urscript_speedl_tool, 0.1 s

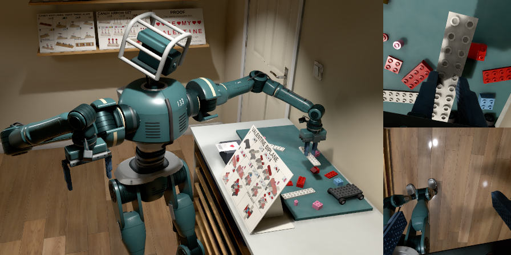R -295 720 1039, 0 100 0, -85 0 -52, 110. L 563 994 1672, 0 100 0, 98 0 21, 25. Base. Camera 1136, 1 46 89, 100 -1 0

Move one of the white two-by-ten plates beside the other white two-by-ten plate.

speedl(in_tool([0.000, 0.000, 0.000, 0.00, 0.00, 0.00]), a=5) # right
rq_move(0) # right
speedl(in_tool([-0.202, 0.038, 0.071, 0.00, 0.00, 0.00]), a=5) # left
rq_move(222) # left
set_base([0.000, 0.000, 0.00])
